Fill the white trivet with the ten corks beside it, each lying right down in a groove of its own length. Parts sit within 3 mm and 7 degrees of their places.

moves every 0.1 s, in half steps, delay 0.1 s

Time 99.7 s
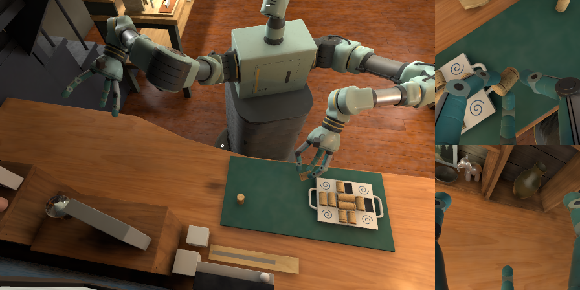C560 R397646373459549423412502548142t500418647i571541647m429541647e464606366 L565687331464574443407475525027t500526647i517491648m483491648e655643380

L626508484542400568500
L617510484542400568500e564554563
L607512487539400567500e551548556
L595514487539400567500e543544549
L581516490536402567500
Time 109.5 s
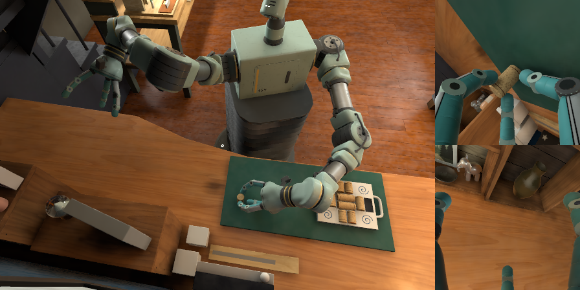C560 R397646373459549423412502548142t500418647i571541647m429541647e465606366 L512701313427566517564575484031t500526647i520489648m480489648e600678355

Li495503499m506503499
Li494503499m506504498
Lm507504498
Li493502498m508504497
L502498504i491503497m509503497
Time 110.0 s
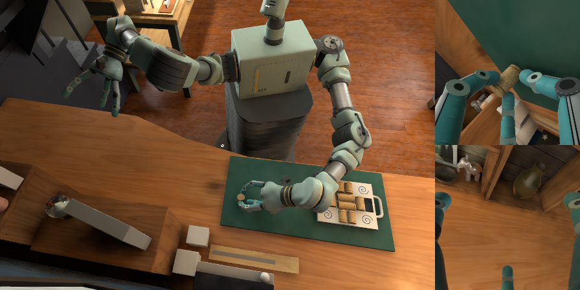C560 R397646373459549423412502548142t500418647i571541647m429541647e465606366 L512701313427566517564575484028t500526647i518491648m482491648e600678355

Li490502496m510502496
Lm510501496
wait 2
L504488503498500501500
L508478502494502501500
L520464503482504501500
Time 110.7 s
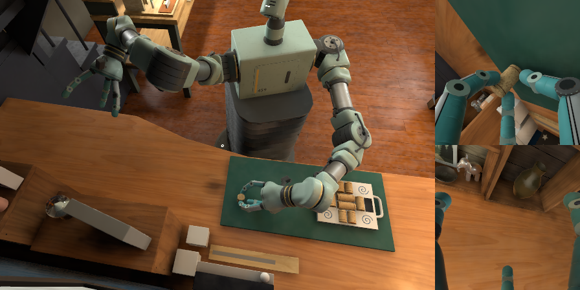C560 R397646373459549423412502548142t500418647i571541647m429541647e465606366 L512700313427566517564575484027t500526647i517491648m483491648e600678355

L536454503467508502500
L558452502454512503500
L577452503442516502500
L598458504437518498500
L613462502435518494500
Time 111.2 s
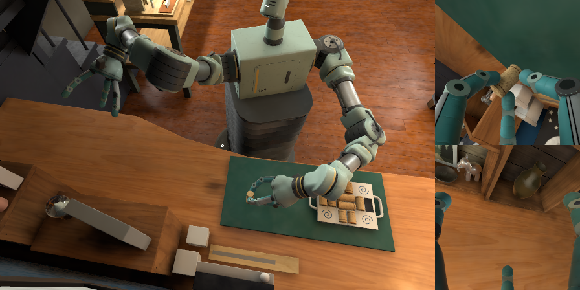C560 R397646373459549423412502548142t500418647i571541647m429541647e465606366 L521693312427568505562569462027t500526647i517491648m483491648e610676356

L629468502435518490500
L640474501438520486500
L650480503438520482500
L657484503440522478500
L661488503443522474500
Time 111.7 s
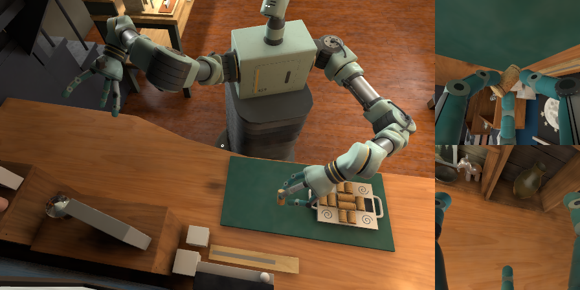C560 R397646373459549423412502548142t500418647i571541647m429541647e464606366 L546688311432571484559541431027t500526647i517491648m483491648e633673362

L666490503443522472500
L666496503447524470500
L664500504450524466500
L658502505452524462500
L651504504456524460500
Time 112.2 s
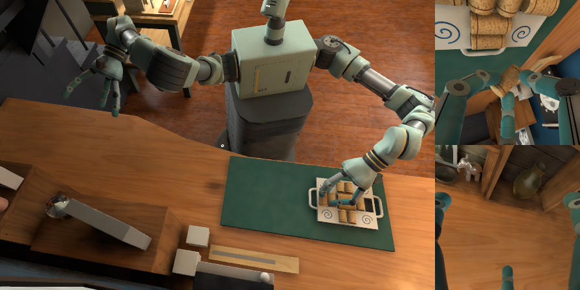C560 R397645373459549423412502548142t500418647i571541647m429541647e464606366 L578687311442574467551502414027t500526647i517491648m483491648e655670376

L641506503457524459500
L630510504460526456500
L616512503463526454500
L600512504467526452500
L580514504470526453500
